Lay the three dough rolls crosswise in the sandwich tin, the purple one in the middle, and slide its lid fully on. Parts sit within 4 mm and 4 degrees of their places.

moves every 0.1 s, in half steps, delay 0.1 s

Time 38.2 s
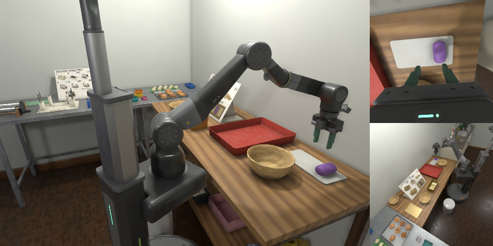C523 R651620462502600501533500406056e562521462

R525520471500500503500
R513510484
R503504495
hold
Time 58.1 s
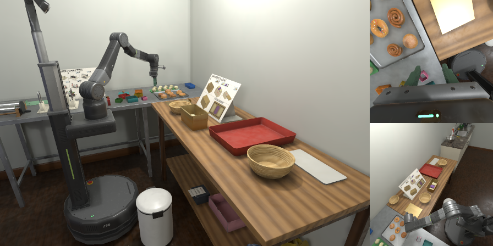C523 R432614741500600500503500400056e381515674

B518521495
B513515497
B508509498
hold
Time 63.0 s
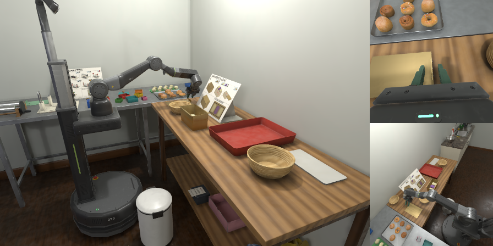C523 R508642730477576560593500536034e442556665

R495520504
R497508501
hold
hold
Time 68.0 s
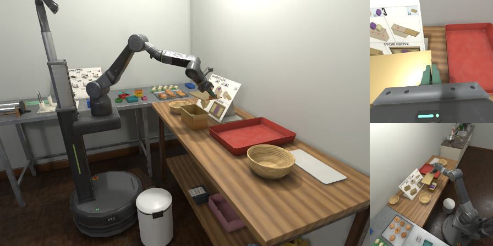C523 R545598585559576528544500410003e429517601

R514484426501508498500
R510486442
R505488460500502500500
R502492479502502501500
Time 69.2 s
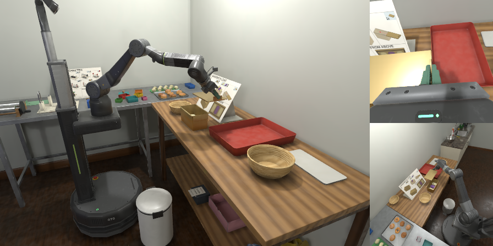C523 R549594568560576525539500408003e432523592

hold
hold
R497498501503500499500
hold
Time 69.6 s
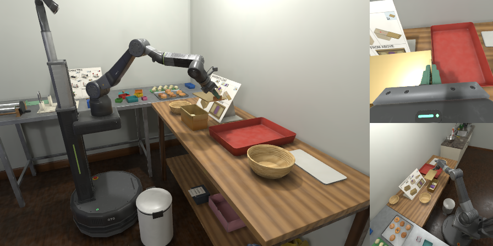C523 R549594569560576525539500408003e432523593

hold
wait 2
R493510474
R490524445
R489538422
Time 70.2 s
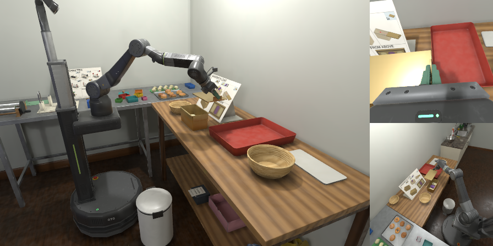C523 R549595567560576526539500408003e433524591

R489542413
R489546409
R488544410
R487540417
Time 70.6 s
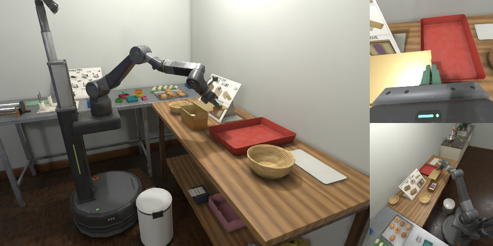C523 R547605548560575526539501408003e435533580

R489536431
R490536454
R492538476
R495532493
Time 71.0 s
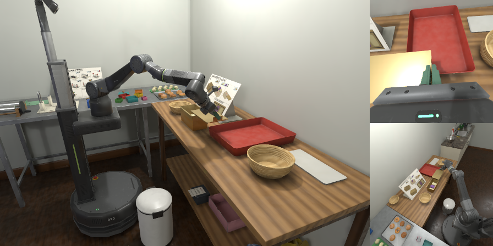C523 R546614532560575526539501408003e437543571

R496522503
R495516506500500500500
R495514506
R491506513
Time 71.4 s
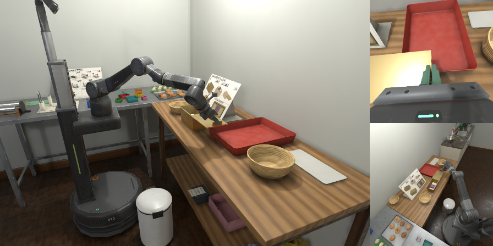C523 R545621532560575526539500408003e438546570

R489502521
R487498525
R488496527
R483496536
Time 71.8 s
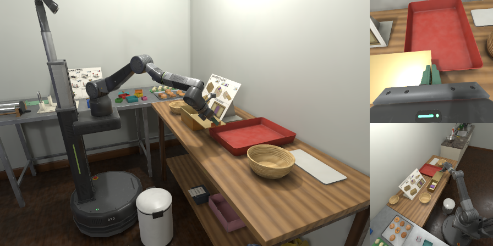C523 R544622535560575526539501408003e437543572

R478496545
R474494554
R472494562
R467496571
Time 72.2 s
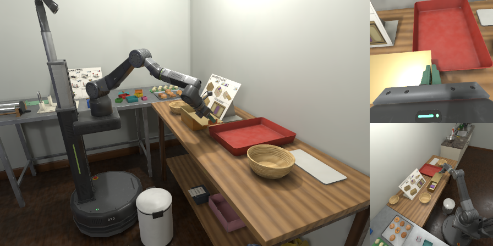C523 R540622545560575526539500408003e435534577

R465496579
R463496582
R464496581
R465496574
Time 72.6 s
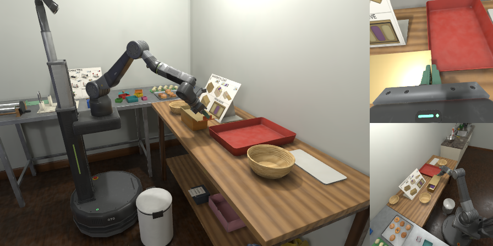C523 R533622561561575525539500408003e430523586

R469496567
R475496552
R480498537
R486498527
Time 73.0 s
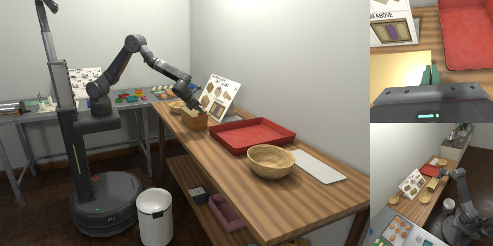C523 R527622575561575525539500408003e427516593

R489496521
hold
hold
hold
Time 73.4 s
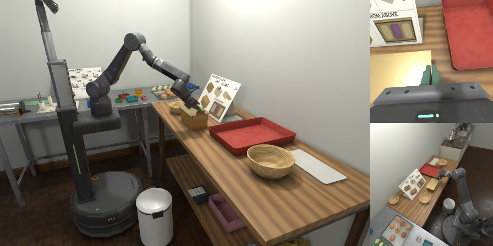C523 R525622580561575525539500408003e426514595

hold
R496498503500500500531
hold
hold
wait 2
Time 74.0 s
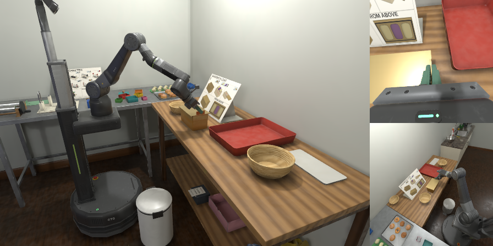C523 R525622580561575525538500408009e426514595

hold
hold
hold
R496486500
R488464496
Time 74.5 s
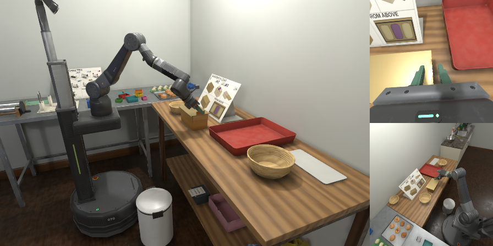C523 R525622580560576526539500408034e426515595

R487446486
R492440469
R497444453
R502448449
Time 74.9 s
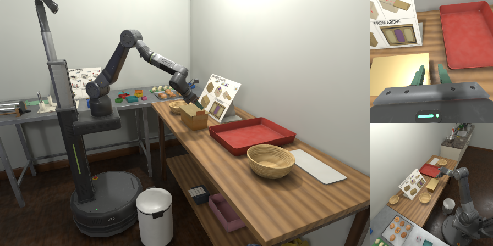C523 R523610575561575526539500408034e421510595

R502456454
R502466462
R500478475
R498488490
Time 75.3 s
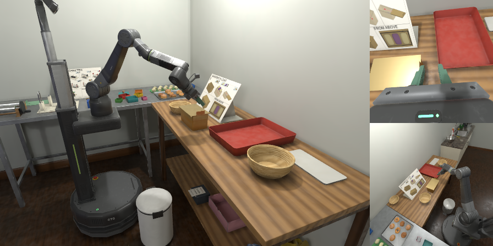C523 R524602565560576526539500408034e419509591

R498494499
hold
hold
hold
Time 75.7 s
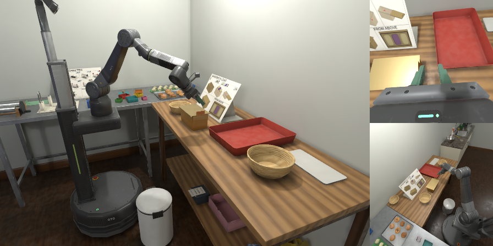C523 R524602564560575526539500408034e418509590

hold
hold
hold
hold
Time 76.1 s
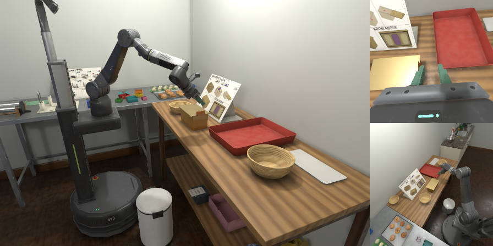C523 R524602564560575526539500408034e419509590

hold
hold
hold
hold
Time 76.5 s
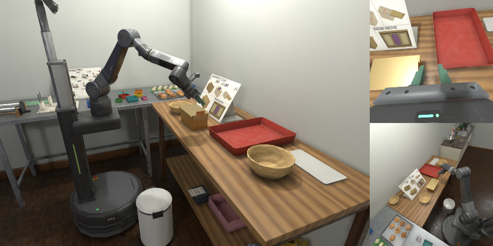C523 R524602564560575526539500408034e419509590

done
